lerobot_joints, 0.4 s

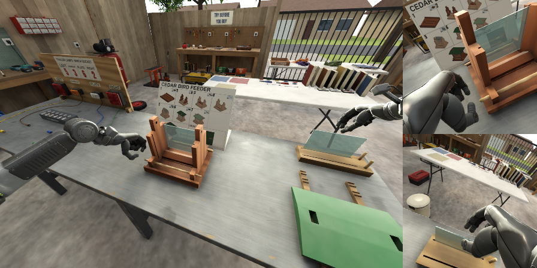R joints 101 61 -82 58 90 -59 19, 644 -502 174, 15 27 -95, 95 -31 7, 22, tips 15 29 124, 24 65 125, 6 65 125, -10 41 66, -21 39 60. L joints 62 68 -50 98 88 -60 15, 521 314 68, -8 -30 -95, -97 26 0, 8, tips 18 -30 106, 18 -63 108, 7 -43 74, -10 -40 66, -22 -39 59. Torso joints 231. Base. Head 6 31. Camera 132 9 493, 79 9 -60, 10 -99 -1
{"right_j1.pos": 100.9, "right_j2.pos": 60.6, "right_j3.pos": -81.6, "right_j4.pos": 57.7, "right_j5.pos": 89.7, "right_j6.pos": -58.6, "right_j7.pos": 19.1, "right_grip.pos": 22, "right_thumb_x.pos": 14.9, "right_thumb_y.pos": 28.6, "right_thumb_z.pos": 124.3, "right_index_x.pos": 23.6, "right_index_y.pos": 65.2, "right_index_z.pos": 125.2, "right_middle_x.pos": 6.3, "right_middle_y.pos": 65.1, "right_middle_z.pos": 125.3, "right_ring_x.pos": -10.2, "right_ring_y.pos": 40.6, "right_ring_z.pos": 66.0, "right_little_x.pos": -21.3, "right_little_y.pos": 38.8, "right_little_z.pos": 59.6, "left_j1.pos": 62.1, "left_j2.pos": 68.1, "left_j3.pos": -50.2, "left_j4.pos": 98.3, "left_j5.pos": 88.1, "left_j6.pos": -60.2, "left_j7.pos": 14.7, "left_grip.pos": 8, "left_thumb_x.pos": 17.6, "left_thumb_y.pos": -30.3, "left_thumb_z.pos": 106.5, "left_index_x.pos": 17.6, "left_index_y.pos": -63.4, "left_index_z.pos": 108.1, "left_middle_x.pos": 6.6, "left_middle_y.pos": -43.4, "left_middle_z.pos": 74.3, "left_ring_x.pos": -9.8, "left_ring_y.pos": -39.9, "left_ring_z.pos": 65.9, "left_little_x.pos": -21.8, "left_little_y.pos": -39.5, "left_little_z.pos": 59.1, "t1.pos": 231.3, "forward.pos": 0.0, "left.pos": 0.0, "turn_left.pos": 0.0, "pan.pos": 5.9, "tilt.pos": 31.5}

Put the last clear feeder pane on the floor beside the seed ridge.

{"right_j1.pos": 100.7, "right_j2.pos": 60.7, "right_j3.pos": -82.7, "right_j4.pos": 56.1, "right_j5.pos": 91.2, "right_j6.pos": -57.3, "right_j7.pos": 17.2, "right_grip.pos": 22, "right_thumb_x.pos": 15.0, "right_thumb_y.pos": 28.6, "right_thumb_z.pos": 124.3, "right_index_x.pos": 23.6, "right_index_y.pos": 64.8, "right_index_z.pos": 125.2, "right_middle_x.pos": 6.3, "right_middle_y.pos": 64.7, "right_middle_z.pos": 125.3, "right_ring_x.pos": -10.3, "right_ring_y.pos": 40.6, "right_ring_z.pos": 66.0, "right_little_x.pos": -20.9, "right_little_y.pos": 38.8, "right_little_z.pos": 59.7, "left_j1.pos": 62.4, "left_j2.pos": 68.2, "left_j3.pos": -50.0, "left_j4.pos": 98.5, "left_j5.pos": 88.2, "left_j6.pos": -60.4, "left_j7.pos": 14.8, "left_grip.pos": 9, "left_thumb_x.pos": 17.6, "left_thumb_y.pos": -30.3, "left_thumb_z.pos": 106.5, "left_index_x.pos": 17.3, "left_index_y.pos": -63.3, "left_index_z.pos": 108.1, "left_middle_x.pos": 6.5, "left_middle_y.pos": -43.5, "left_middle_z.pos": 74.5, "left_ring_x.pos": -9.8, "left_ring_y.pos": -40.3, "left_ring_z.pos": 66.0, "left_little_x.pos": -21.6, "left_little_y.pos": -39.5, "left_little_z.pos": 59.2, "t1.pos": 230.2, "forward.pos": 0.2, "left.pos": 0.2, "turn_left.pos": 0.0, "pan.pos": 5.9, "tilt.pos": 31.5}
